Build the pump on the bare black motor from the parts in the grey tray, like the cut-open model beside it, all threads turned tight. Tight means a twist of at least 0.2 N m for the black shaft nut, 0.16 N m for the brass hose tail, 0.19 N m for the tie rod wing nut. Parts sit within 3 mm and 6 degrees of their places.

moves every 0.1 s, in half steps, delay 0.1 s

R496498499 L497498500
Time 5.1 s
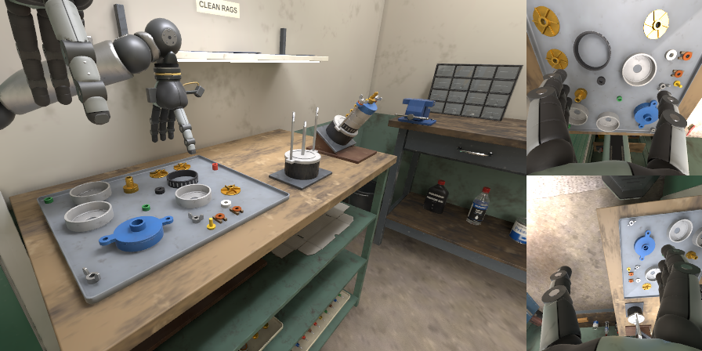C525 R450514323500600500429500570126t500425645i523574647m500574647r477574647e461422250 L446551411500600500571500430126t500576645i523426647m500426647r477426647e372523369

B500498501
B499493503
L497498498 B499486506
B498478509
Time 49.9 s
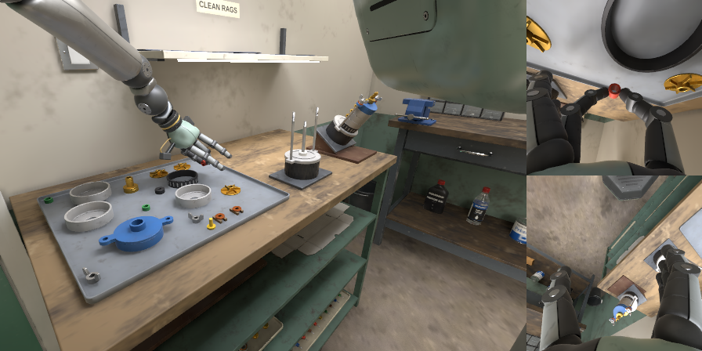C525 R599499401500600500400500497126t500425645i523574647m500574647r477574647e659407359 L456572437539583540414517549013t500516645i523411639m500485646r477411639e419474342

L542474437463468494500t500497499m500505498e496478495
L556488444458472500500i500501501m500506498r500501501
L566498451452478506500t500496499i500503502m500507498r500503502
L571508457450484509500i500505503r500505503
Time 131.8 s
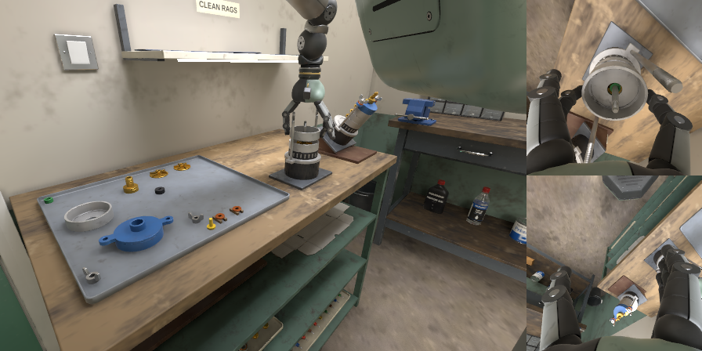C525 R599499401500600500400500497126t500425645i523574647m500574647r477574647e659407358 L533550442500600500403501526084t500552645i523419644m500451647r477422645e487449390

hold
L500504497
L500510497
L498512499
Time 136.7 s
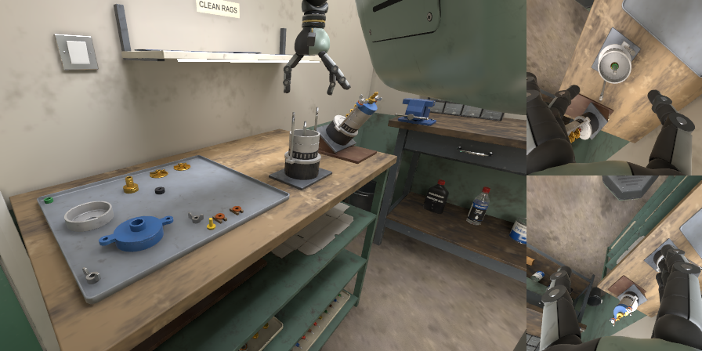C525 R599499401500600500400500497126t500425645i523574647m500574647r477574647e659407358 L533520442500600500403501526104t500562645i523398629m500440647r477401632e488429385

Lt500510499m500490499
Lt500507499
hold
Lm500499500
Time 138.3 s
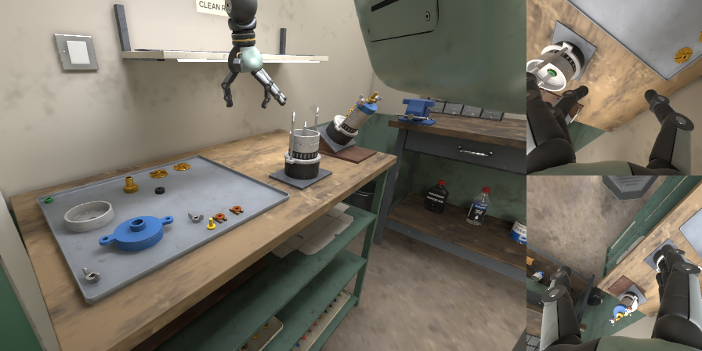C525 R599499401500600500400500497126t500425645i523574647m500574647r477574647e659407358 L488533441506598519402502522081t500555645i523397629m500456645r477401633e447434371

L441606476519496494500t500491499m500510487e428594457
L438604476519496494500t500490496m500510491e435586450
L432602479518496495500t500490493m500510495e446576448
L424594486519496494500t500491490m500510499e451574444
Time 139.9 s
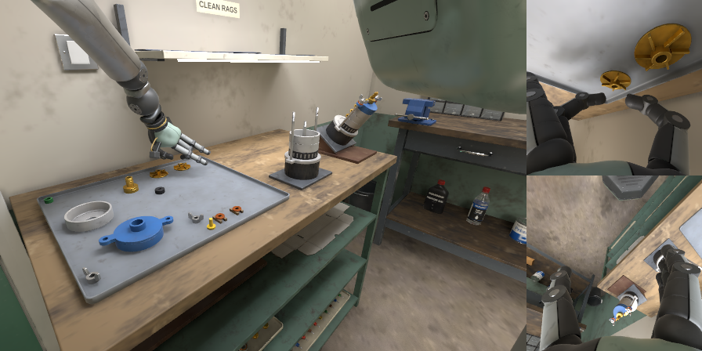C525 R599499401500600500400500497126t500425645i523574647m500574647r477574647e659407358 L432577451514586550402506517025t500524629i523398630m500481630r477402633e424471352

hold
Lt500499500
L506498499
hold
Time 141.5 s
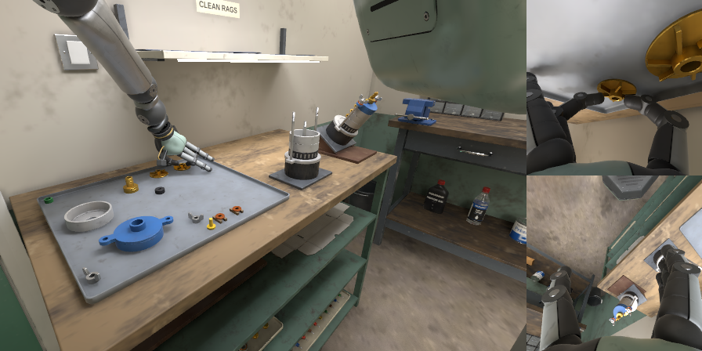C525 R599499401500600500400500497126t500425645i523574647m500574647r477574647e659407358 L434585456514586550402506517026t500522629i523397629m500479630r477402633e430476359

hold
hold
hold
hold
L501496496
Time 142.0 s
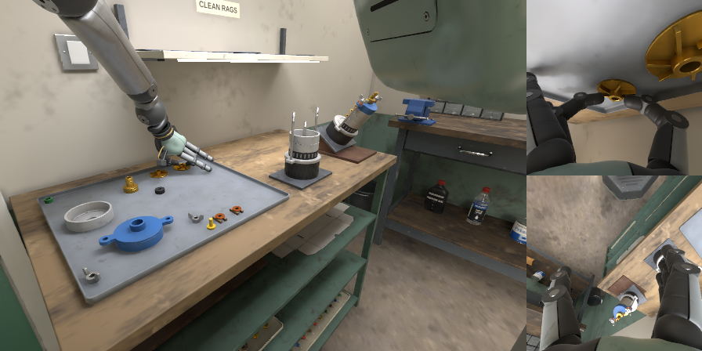C525 R599499401500600500400500497126t500425645i523574647m500574647r477574647e659407358 L434585456514586550402506516026t500522629i523397629m500479630r477402633e430476359

hold
hold
L501498498
hold
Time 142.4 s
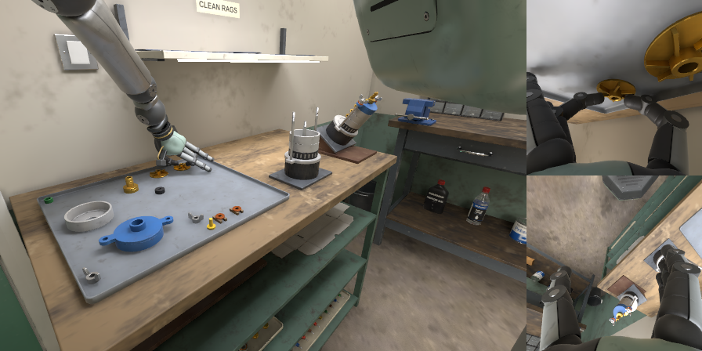C525 R599499401500600500400500497126t500425645i523574647m500574647r477574647e659407358 L433585456514586550402506516026t500522629i523397629m500479630r477402633e430476358

hold
L501498498
hold
hold
L504498498
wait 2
Lt500497500m500503500
Lt500495500m500507500
hold
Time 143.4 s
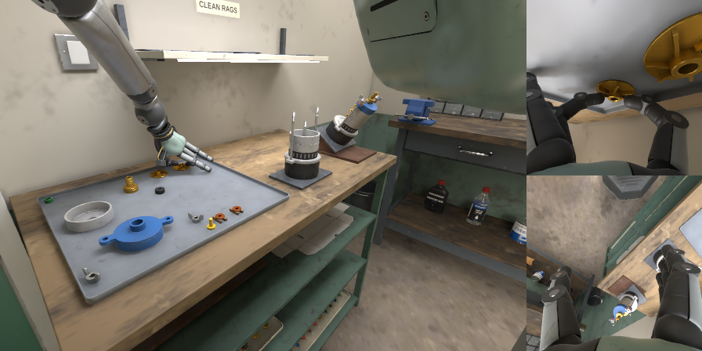C525 R599499401500600500400500497126t500425645i523574647m500574647r477574647e659407358 L433585456514586550402506516024t500522629i523397629m500480630r477402633e430477359

hold
Lt500497500m500499500
L500498497t500497500
Lt500497500m500500499
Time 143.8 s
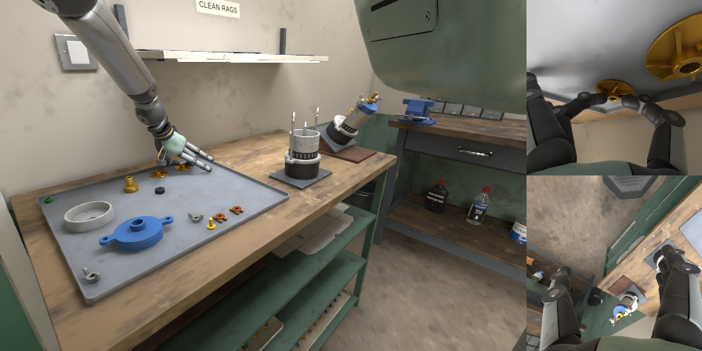C525 R599499401500600500400500497126t500425645i523574647m500574647r477574647e659407358 L434585456514586550402506517018t500518629i523397629m500483631r477402633e430477359

Lt500496500
Lt500496500
Lm500501499
Lt500500499i500501501m500504498
Lt500499498i500504503m500507497r500498498
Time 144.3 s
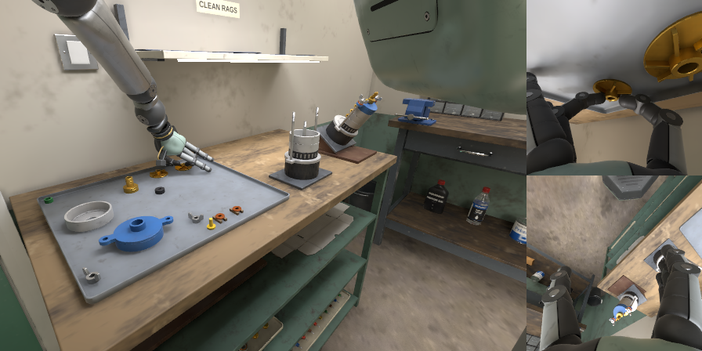C525 R599499401500600500400500497126t500425645i523574647m500574647r477574647e659407359 L433585456513586550402506516017t500515629i523397629m500481631r477402633e430477358

Lt500498498i500506505m500510496r500501501
Li500506505m500509496r500504503
Lt500497499i500506505r500505504
Li500506505m500507497r500505504
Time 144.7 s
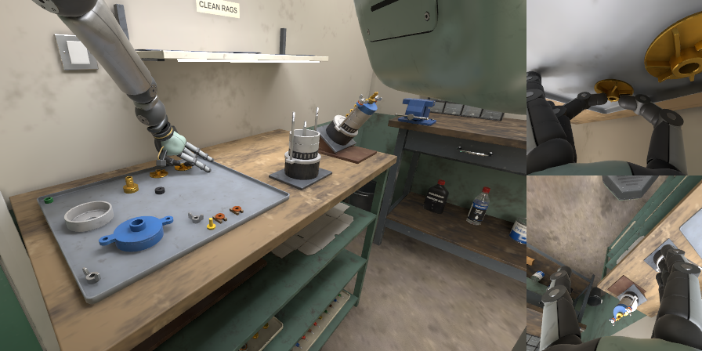C525 R599499401500600500400500497126t500425645i523574647m500574647r477574647e659407358 L434585456514586550402506517013t500515628i523401632m500484630r477404635e430477359

Lt500496499i500506505r500505504
Li500506505m500507497
Lt500496498i500507505
Li500508506
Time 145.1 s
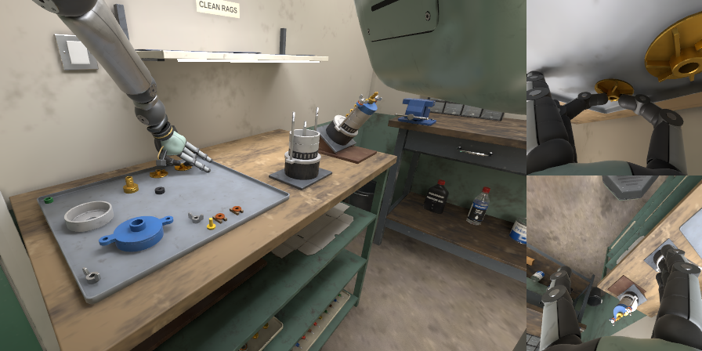C525 R599499401500600500400500497126t500425645i523574647m500574647r477574647e659407359 L434585456514586550402506517013t500515628i523403634m500484630r477410640e430477359

hold
L503500495500498500500i500507505
L512500489500498497500t500497499m500505498
L522500479
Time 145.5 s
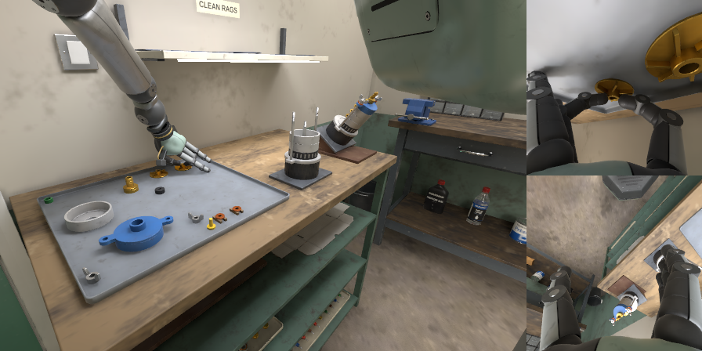C525 R599499401500600500400500497126t500425645i523574647m500574647r477574647e659407359 L434585456514586549402507516013t500515628i523405636m500484630r477413641e430476358

L536500466t500498499m500504499r500498498
L548504456t500497499i500499499r500497498
L553506452i500497498r500496497
L553506452i500496497
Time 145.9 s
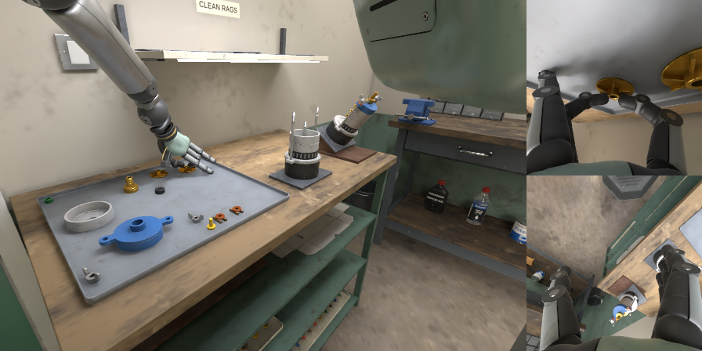C525 R599499401500600500400500497126t500425645i523574647m500574647r477574647e659407359 L440584450516585550402509515012t500515628i523413641m500485630r477413642e426475354

L552506453i500495496r500495497
L554506455
L552504453i500495497e492496487
L552504453r500497498e494496491
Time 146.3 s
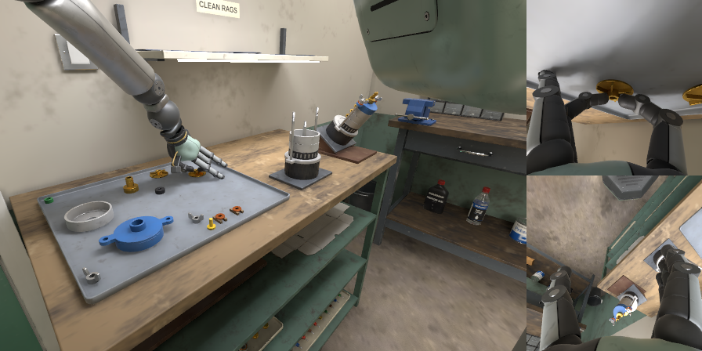C525 R599499401500600500400500497126t500425645i523574647m500574647r477574647e659407359 L450584441516585550402509515012t500515629i523412641m500485631r477410639e423474349

L551504455500502503500e496498492
L551504455i500496497e496498492
L552504453
L550504452
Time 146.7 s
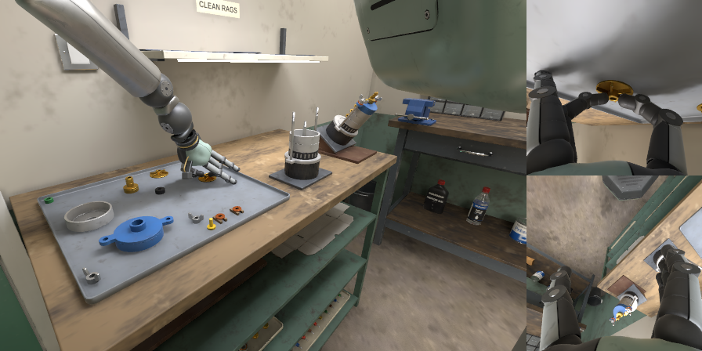C525 R599499401500600500400500497126t500425645i523574647m500574647r477574647e659407359 L460584433515585550402509515012t500515629i523409639m500485631r477407637e421472346

L550504452
L549504454
L548504456
L537504465
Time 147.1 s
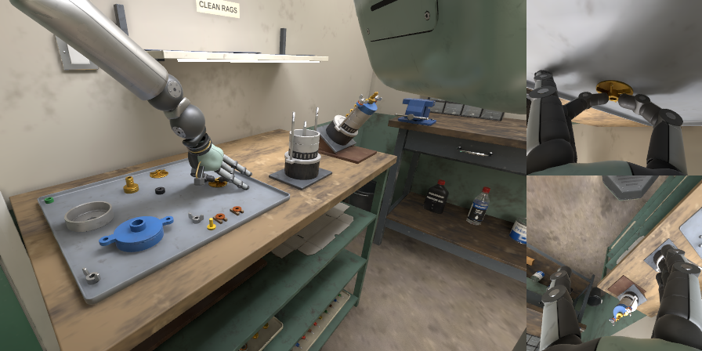C525 R599499401500600500400500497126t500425645i523574647m500574647r477574647e659407359 L469584424515585550402509515012t500515629i523409639m500485631r477407637e420473344

L519504479
L510504490
hold
hold
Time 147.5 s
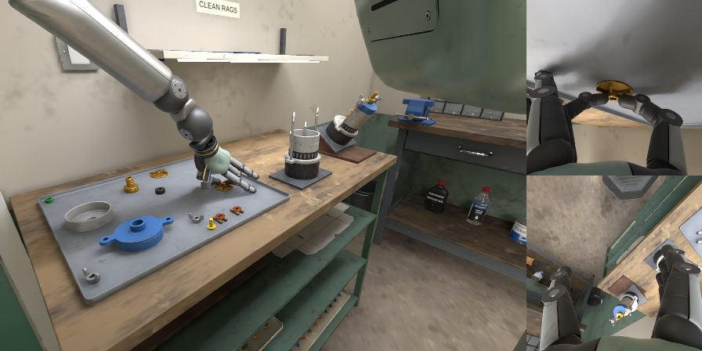C525 R599499401500600500400500497126t500425645i523574647m500574647r477574647e659407359 L473584420516585550402509515012t500515629i523410639m500485631r477407637e419474343

L503502495499498502500t500499499i500498499m500502499
L503500495499496502500t500501500i500499500m500501500
L503500495500496503500m500499500
L502500497502496501500t500501500
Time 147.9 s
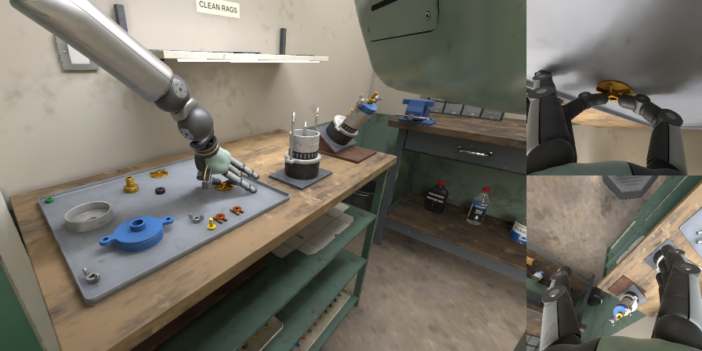C525 R599499401500600500400500497126t500425645i523574647m500574647r477574647e659407359 L473584420515586549401509514012t500515629i523409639m500485631r477407637e420474343

L504498498502500501500t500502500m500498500
Lt500502500m500498500
L501494498502504501500t500506500m500495500r500499500
L501488498499508502500t500506500i500494496m500496500r500495496
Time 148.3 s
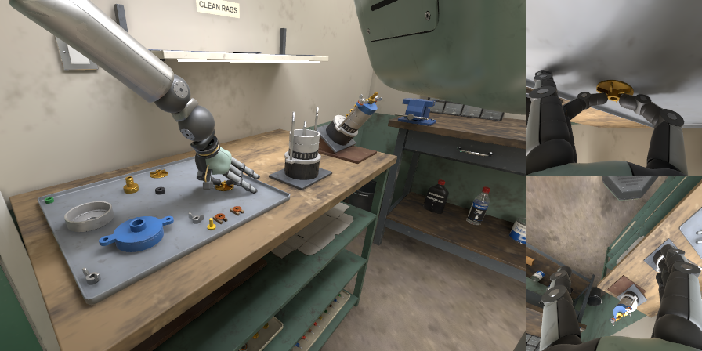C525 R599499401500600500400500497126t500425645i523574647m500574647r477574647e659407359 L474584420514585550401509513015t500516629i523410639m500483631r477407637e420474343

L502472501493518507500i500489491
L502456504485528514500i500491493r500492494
L501454506475544522500i500495496r500493494e520454548
L501460506467556526500i500496497r500496496
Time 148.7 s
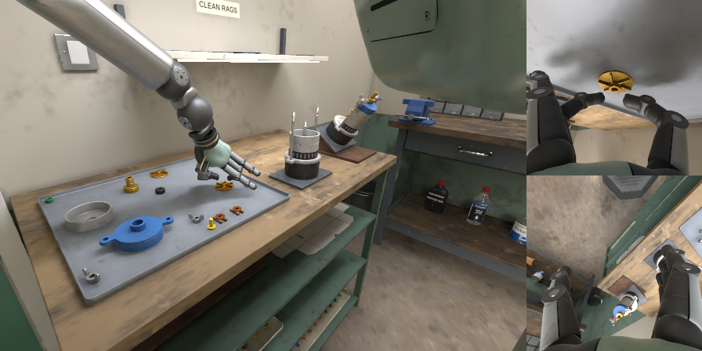C525 R599499401500600500400500497126t500425645i523574647m500574647r477574647e659407359 L474579420516589543403505526024t500521628i523405635m500479631r477403634e419470344

L501464508463560528500i500496497r500497497
L501466508462562530500r500498498
L503468507466556528500i500496496
L502472504472544522500i500496497
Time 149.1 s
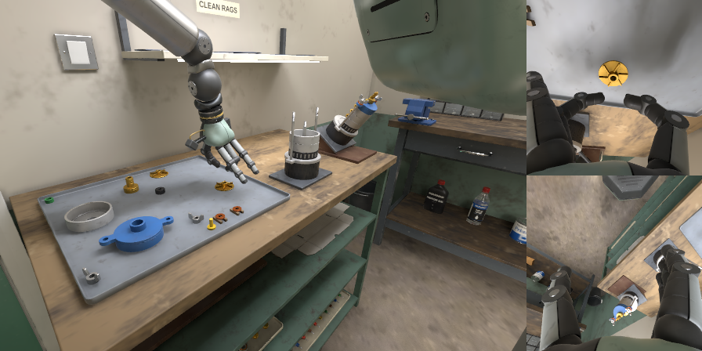C525 R599499401500600500400500497126t500425645i523574647m500574647r477574647e659407359 L474572421509599514423498564025t500522628i523401633m500479631r477399630e430461360

L502482501484526513500
L501492498
hold
hold
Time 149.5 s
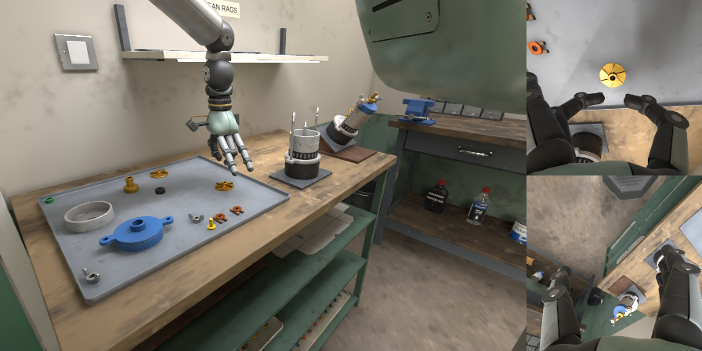C525 R599499401500600500400500497126t500425645i523574647m500574647r477574647e659407358 L474569421500600500439501579025t500522628i523398630m500479631r477398629e438457369

hold
hold
L503500500
L501502498
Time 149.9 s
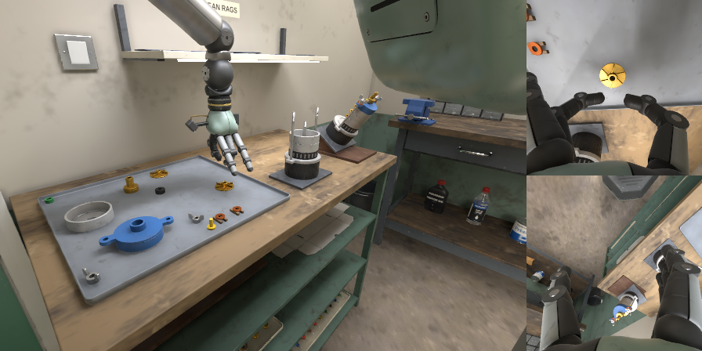C525 R599499401500600500400500497126t500425645i523574647m500574647r477574647e659407358 L474569421500600500439501579025t500522628i523398629m500479631r477398629e438457369

hold
hold
hold
Lt500502503m500498502
Lt500513512m500487511
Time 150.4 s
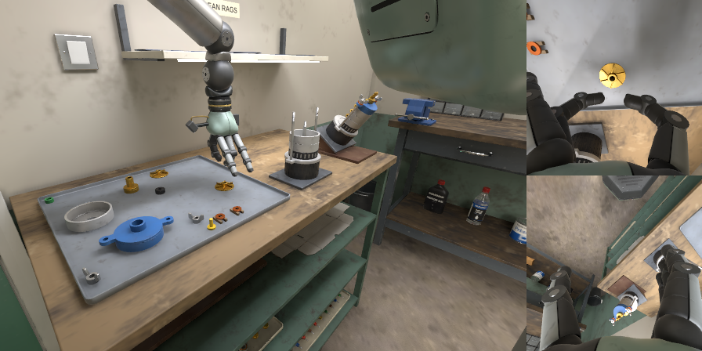C525 R599499401500600500400500497126t500425645i523574647m500574647r477574647e659407358 L474569421500600500439500579025t500522628i523398629m500479631r477398629e438457369

Lt500530518m500467517
Lt500543515m500458514
Lt500542506m500463506
Lt500527500m500474499
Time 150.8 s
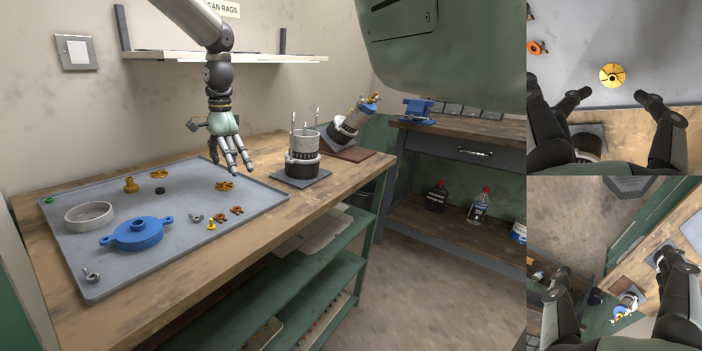C525 R599499401500600500400500497126t500425645i523574647m500574647r477574647e659407358 L474569421500600500439500579077t500546645i523398629m500452647r477398629e438457369

Lt500516497m500487498
hold
hold
hold
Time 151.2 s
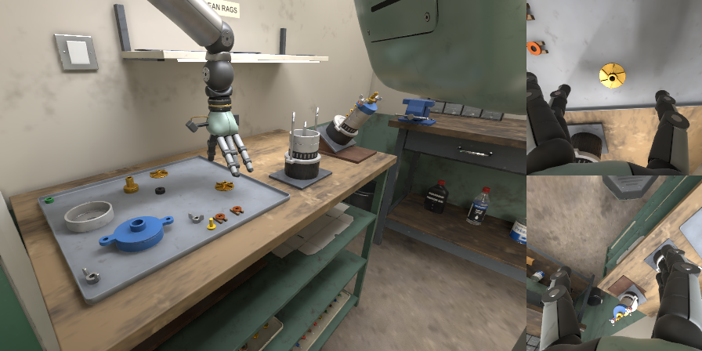C525 R599499401500600500400500497126t500425645i523574647m500574647r477574647e659407358 L474569421500600500439500579126t500574645i523398629m500427647r477398629e438457369

Lt500494500m500503500
L501500498t500490500m500507500
L501502498t500488500m500510500
L502502497t500490500m500511500
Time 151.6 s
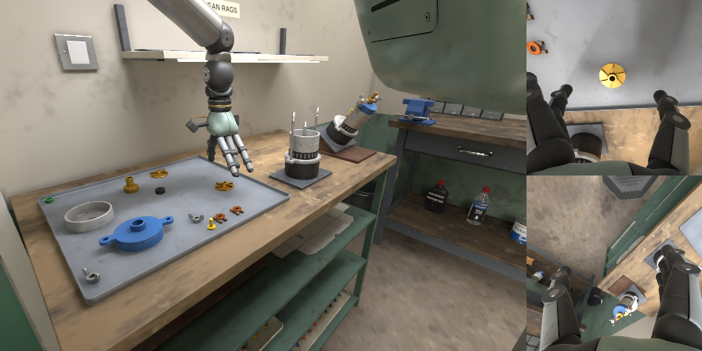C525 R599499401500600500400500497126t500425645i523574647m500574647r477574647e659407358 L474569421500600500439500579119t500568645i523398629m500432647r477398629e438457369

L502502497t500492500m500511500
L501502498t500493500m500511500
L501504498t500494500m500511500
L500504497t500494500m500511500
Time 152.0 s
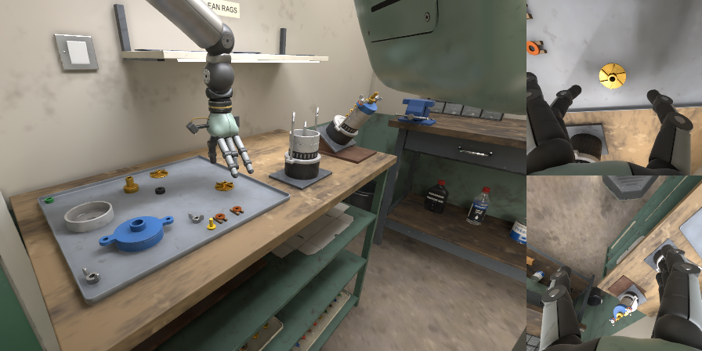C525 R599499401500600500400500497126t500425645i523574647m500574647r477574647e659407358 L474570421500600500439500579096t500559645i523398629m500445647r477398629e439458369

L500504497t500494500m500511500
L501504498t500493500m500511500
L502504497t500492500m500511500
L501504498t500491500m500512500
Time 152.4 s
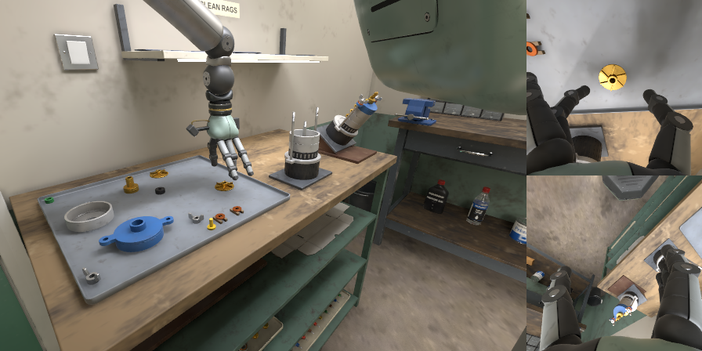C525 R599499401500600500400500497126t500425645i523574647m500574647r477574647e659407358 L474572421500600500439501579078t500553646i523398629m500457647r477398629e439459370

L501504498t500491500m500512500
L501502498t500491500m500512500
L501502498t500492499m500512499
L500502497t500492499m500506499
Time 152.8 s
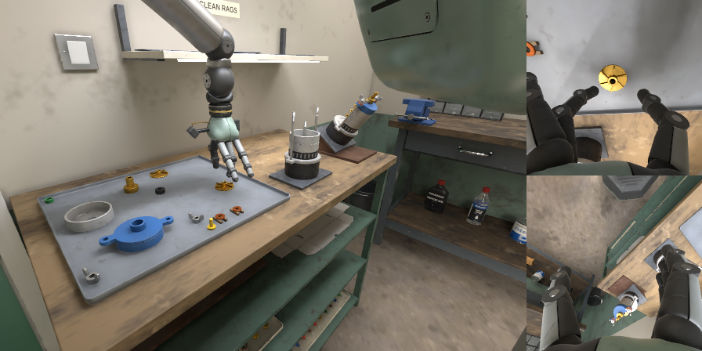C525 R599499401500600500400500497126t500425645i523574647m500574647r477574647e659407358 L474573421500600500439500579055t500543646i523398629m500471647r477398629e439459370

L501502496t500491500m500506500
L502502497t500489500m500504500
L501502498t500488500
L501502498t500488500
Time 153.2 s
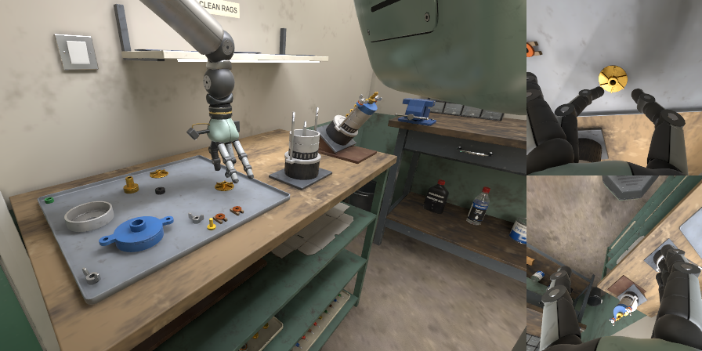C525 R599499401500600500400500497126t500425645i523574647m500574647r477574647e659407358 L474574421500600500439500579038t500534645i523398629m500478647r477398629e439460370

Lt500498499m500504499
L500500497t500497499i500505504m500507498r500505504
L500500497t500498500i500499500m500500501r500499500
Lt500499500m500499500
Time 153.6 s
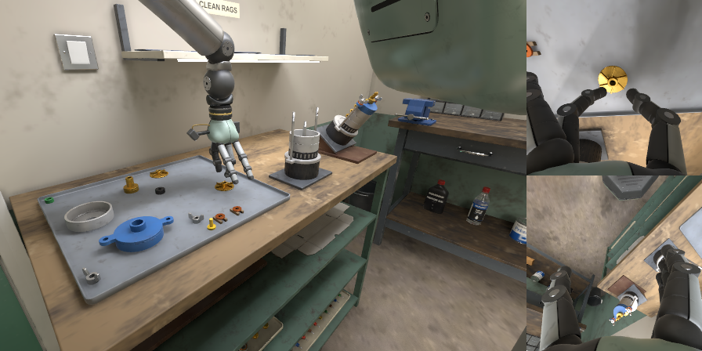C525 R599499401500600500400500497126t500425645i523574647m500574647r477574647e659407358 L474574421500600500439500579027t500527645i523400631m500483645r477400631e439460370

Lt500496499i500500501m500503499r500500501
Lt500499500i500499499m500498500r500499499
hold
Lt500498500i500501500m500502500r500501500
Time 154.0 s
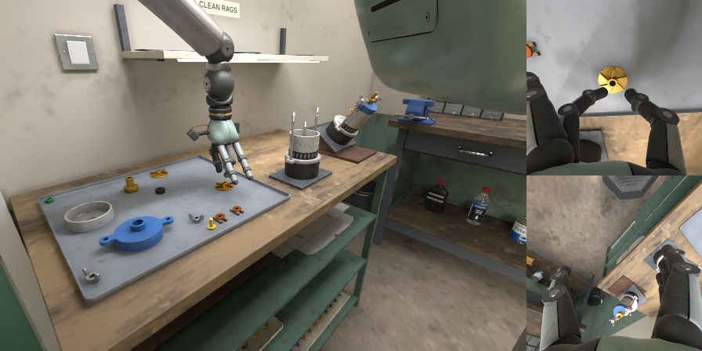C525 R599499401500600500400500497126t500425645i523574647m500574647r477574647e659407358 L474574421500600500439500579025t500525644i523399631m500482646r477399631e439460370

Lt500497500i500501501m500505499r500502501
L500496497t500497499i500502502r500503502
Lt500499501i500494494m500496501r500493494
Li500496496
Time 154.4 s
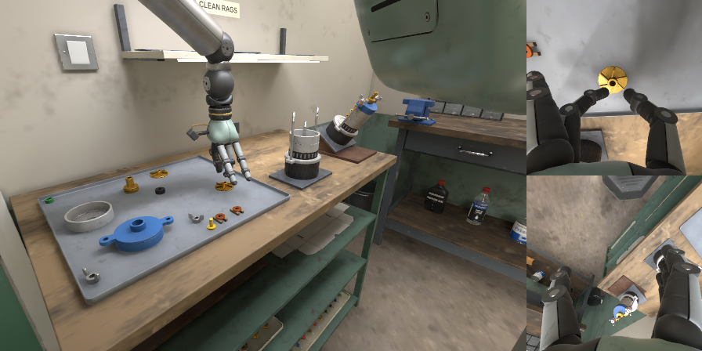C525 R599499401500600500400500497126t500425645i523574647m500574647r477574647e659407358 L474574421500600500439500579020t500523644i523403634m500485645r477406636e439460370

Lt500500501i500495495
Lr500497497
L503508495502498501500e507498507
L505526493502492501500e510512510
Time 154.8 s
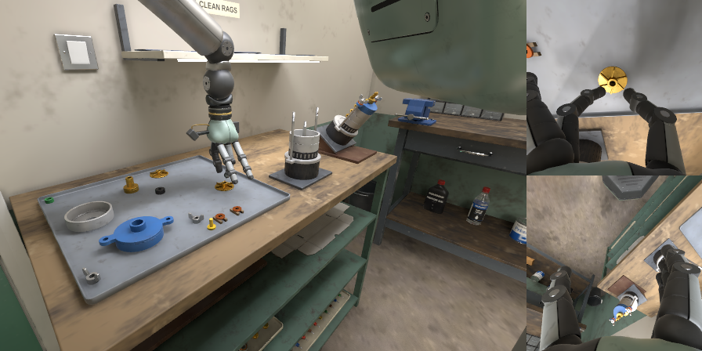C525 R599499401500600500400500497126t500425645i523574647m500574647r477574647e659407358 L474574421500600500439500579026t500523645i523398629m500480647r477397629e439460370

L505536493500492500500
L503534495500496500500
L501522496
hold
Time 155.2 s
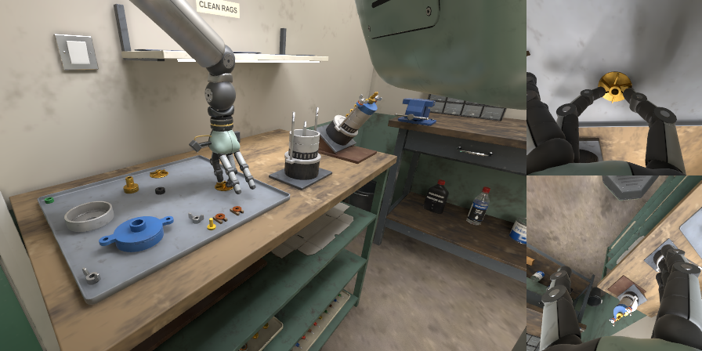C525 R599499401500600500400500497126t500425645i523574647m500574647r477574647e659407359 L474582420500600500435500576026t500523645i523398629m500479647r477398629e441463371

hold
hold
Lt500499500m500501500
Lt500496500m500504500
Lt500495500m500505500
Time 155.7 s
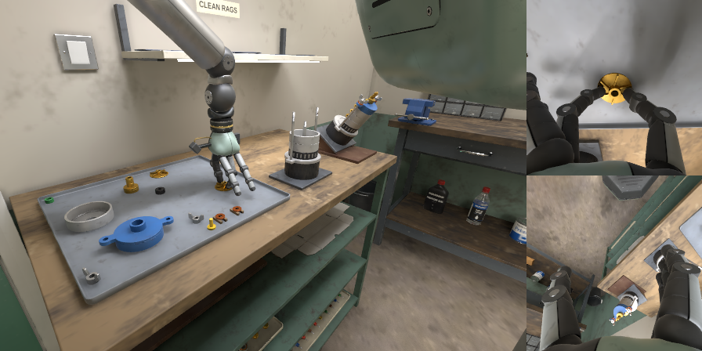C525 R599499401500600500400500497126t500425645i523574647m500574647r477574647e659407359 L474582420500600500435500576025t500522645i523398629m500480647r477398629e441464371

Lt500495500m500505500
L501500498t500495500m500505500
Lt500495500m500500499
Lt500497500m500499500
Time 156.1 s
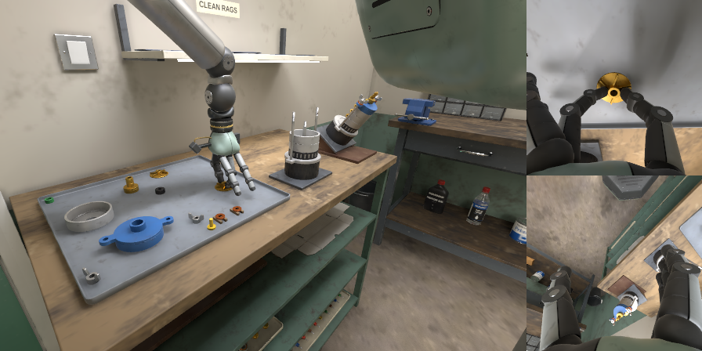C525 R599499401500600500400500497126t500425645i523574647m500574647r477574647e659407359 L474582420500600500435500576017t500518645i523398629m500483647r477398629e441464371

Lt500497499i500501501m500506498r500501501
Lt500497498i500503503m500511497r500506505
Li500505504
Lt500496498i500506505r500506505
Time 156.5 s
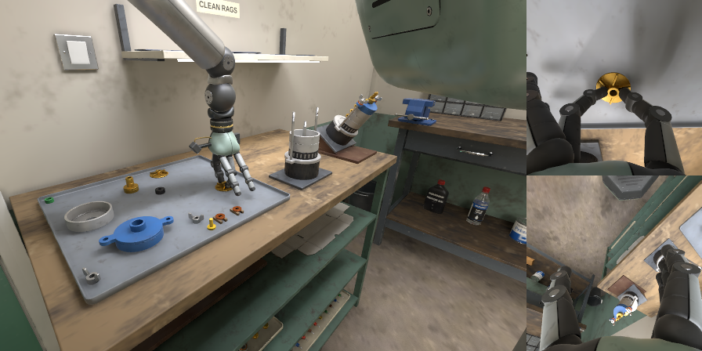C525 R599499401500600500400500497126t500425645i523574647m500574647r477574647e659407359 L474582420500600500435500576015t500516645i523399630m500484647r477400632e441464371

Li500506505m500508498r500506505
Li500506505r500507505
Li500507505r500507505
L501498498i500507504r500504503
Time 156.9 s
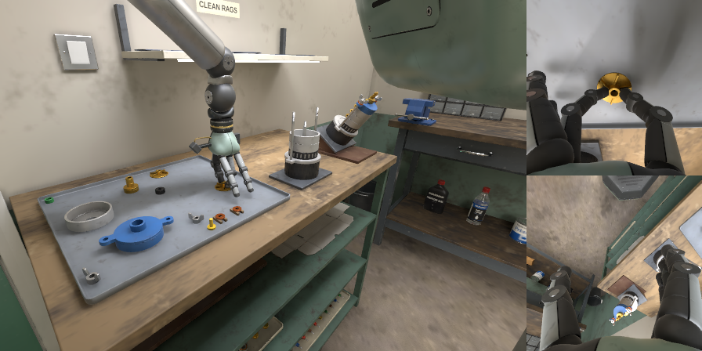C525 R599499401500600500400500497126t500425645i523574647m500574647r477574647e659407359 L474582420500600500435500576014t500517645i523406636m500485647r477408637e441464371

L501494498i500507504r500504502
L501482498i500506504r500502501
L501466498
L506436502500496500500m500507497r500503501
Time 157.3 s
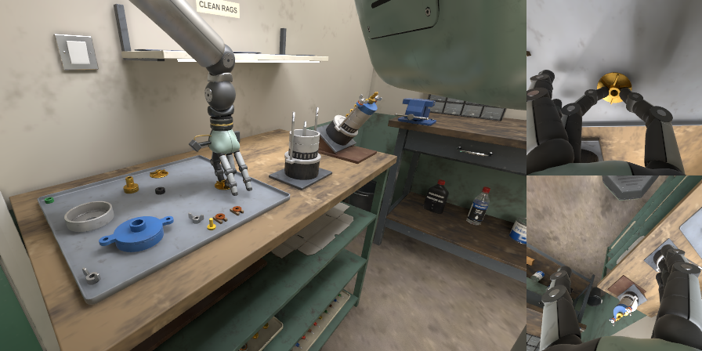C525 R599499401500600500400500497126t500425645i523574647m500574647r477574647e659407359 L474580420500600500435500576014t500517645i523413641m500485647r477412640e440463371

L515404503500492500500
L531386512500486500500e506446502
L547388516499478502500e524444514
L560386522499472502500e534450521
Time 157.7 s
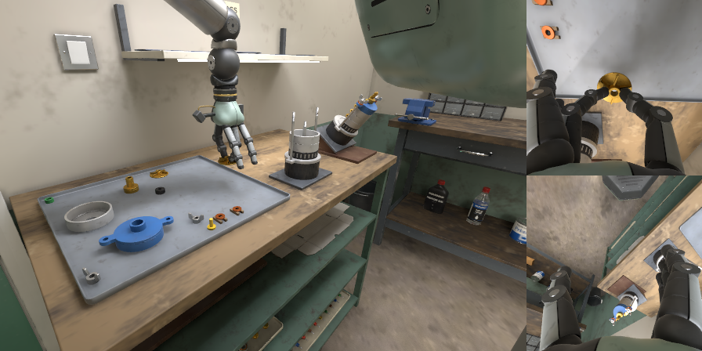C525 R599498401500600500400500497126t500425645i523574647m500574647r477574647e659407359 L479559422500600500429500571014t500517645i523415642m500485647r477415641e439454369

L563388522499470502500e537454521
L566390524500470500500e550438523
L570398525500470500500e563430525
L583416531500472500500e583432531
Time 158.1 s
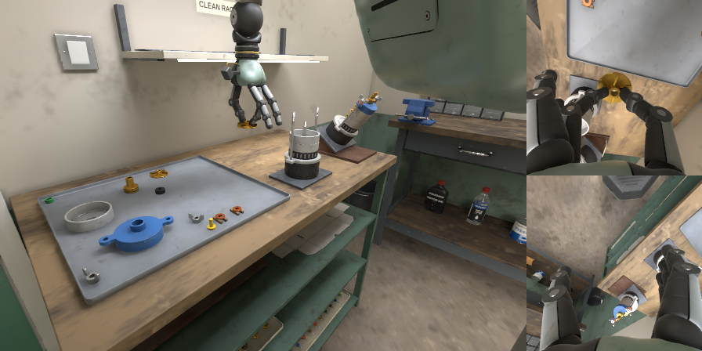C525 R599499401500600500400500497126t500425645i523574647m500574647r477574647e659407359 L493536427500600500415500553014t500517645i523415642m500485647r477415641e446442373

L599444537500474500500e599458543
L612472542500476500500
L618490544500478500500e613506547
L609510540500482500500e616508540
